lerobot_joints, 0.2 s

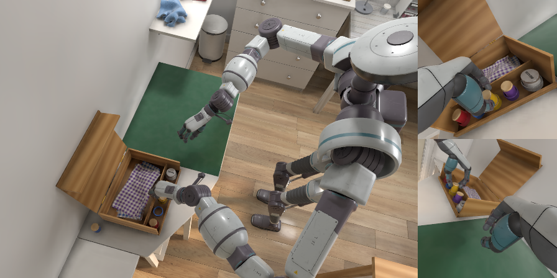R joints 80 38 -94 111 19 -38 56, 633 75 89, 20 22 -96, 68 67 29, 17, tips 22 39 153, 30 77 155, 5 76 155. L joints 42 68 -50 113 20 -47 63, 648 378 65, 18 0 -98, -98 -4 -18, 26, tips 21 -34 153, 30 -80 154, 6 -81 155. Torso joints 521. Base. Camera 440 741 1328, 7 -49 -87, -95 -29 9
{"right_j1.pos": 79.5, "right_j2.pos": 38.0, "right_j3.pos": -93.5, "right_j4.pos": 111.2, "right_j5.pos": 19.4, "right_j6.pos": -37.9, "right_j7.pos": 56.5, "right_grip.pos": 14, "right_thumb_x.pos": 21.6, "right_thumb_y.pos": 39.2, "right_thumb_z.pos": 153.0, "right_index_x.pos": 30.0, "right_index_y.pos": 77.2, "right_index_z.pos": 155.0, "right_middle_x.pos": 5.3, "right_middle_y.pos": 76.3, "right_middle_z.pos": 154.6, "left_j1.pos": 41.5, "left_j2.pos": 68.1, "left_j3.pos": -50.0, "left_j4.pos": 113.2, "left_j5.pos": 20.1, "left_j6.pos": -47.0, "left_j7.pos": 63.1, "left_grip.pos": 22, "left_thumb_x.pos": 21.4, "left_thumb_y.pos": -34.0, "left_thumb_z.pos": 153.1, "left_index_x.pos": 29.9, "left_index_y.pos": -79.8, "left_index_z.pos": 154.4, "left_middle_x.pos": 5.6, "left_middle_y.pos": -81.5, "left_middle_z.pos": 154.6, "t1.pos": 521.3, "forward.pos": 0.0, "left.pos": 0.0, "turn_left.pos": 0.0}

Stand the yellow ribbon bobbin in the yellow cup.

{"right_j1.pos": 79.5, "right_j2.pos": 38.0, "right_j3.pos": -93.5, "right_j4.pos": 111.2, "right_j5.pos": 19.4, "right_j6.pos": -37.9, "right_j7.pos": 56.5, "right_grip.pos": 14, "right_thumb_x.pos": 21.8, "right_thumb_y.pos": 38.8, "right_thumb_z.pos": 153.3, "right_index_x.pos": 30.0, "right_index_y.pos": 77.1, "right_index_z.pos": 155.0, "right_middle_x.pos": 5.2, "right_middle_y.pos": 76.4, "right_middle_z.pos": 154.6, "left_j1.pos": 41.3, "left_j2.pos": 67.9, "left_j3.pos": -50.0, "left_j4.pos": 112.9, "left_j5.pos": 19.7, "left_j6.pos": -46.8, "left_j7.pos": 63.2, "left_grip.pos": 10, "left_thumb_x.pos": 21.4, "left_thumb_y.pos": -40.9, "left_thumb_z.pos": 151.9, "left_index_x.pos": 29.7, "left_index_y.pos": -76.0, "left_index_z.pos": 153.3, "left_middle_x.pos": 5.9, "left_middle_y.pos": -78.9, "left_middle_z.pos": 153.2, "t1.pos": 521.3, "forward.pos": 0.0, "left.pos": 0.1, "turn_left.pos": 0.0}
